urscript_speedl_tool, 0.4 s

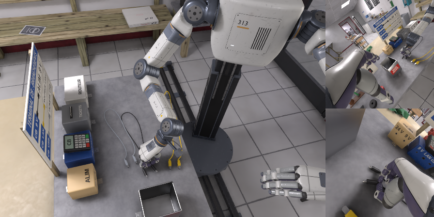R -5 949 453, 4 100 -7, -92 0 -40, 0, tips 17 36 106, 20 50 106, 6 43 68, -9 40 61, -21 39 55. L 358 595 242, -30 94 17, 93 33 -15, 96, tips 15 12 123, 21 -106 124, 4 -106 125, -13 -107 122, -28 -104 102. Base. Camera 1774, 4 77 63, 100 -6 0

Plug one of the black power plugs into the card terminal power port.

speedl(in_tool([0.005, -0.001, -0.068, 0.00, 0.00, 0.00]), a=5) # right
rq_move(253) # right
set_thumb([0.000, 0.000, 0.000]) # right
set_index([0.002, -0.003, 0.001]) # right
set_middle([0.000, 0.000, -0.007]) # right
set_ring([-0.002, 0.002, -0.006]) # right
set_little([-0.001, 0.000, -0.006]) # right
speedl(in_tool([0.000, 0.000, 0.000, 0.00, 0.00, 0.00]), a=5) # left
rq_move(0) # left
set_thumb([0.000, 0.000, 0.000]) # left
set_index([0.000, 0.000, 0.000]) # left
set_middle([0.000, 0.000, 0.000]) # left
set_ring([0.000, 0.000, 0.000]) # left
set_little([0.000, 0.000, 0.000]) # left
set_base([0.000, 0.000, 0.000])
